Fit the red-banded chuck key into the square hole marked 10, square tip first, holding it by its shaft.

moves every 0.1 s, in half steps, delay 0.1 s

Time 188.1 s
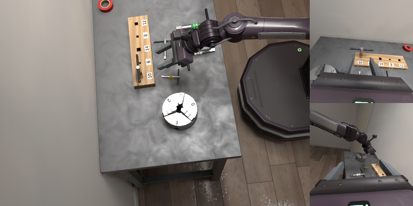C569 R523757456474515405408465519110e572683557 L470781395421560492490500599050e602735389

hold
hold
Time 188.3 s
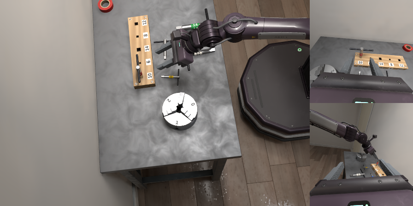C569 R523757456474515405408465519110e572683557 L470781395421560492490500599050e602735389

done
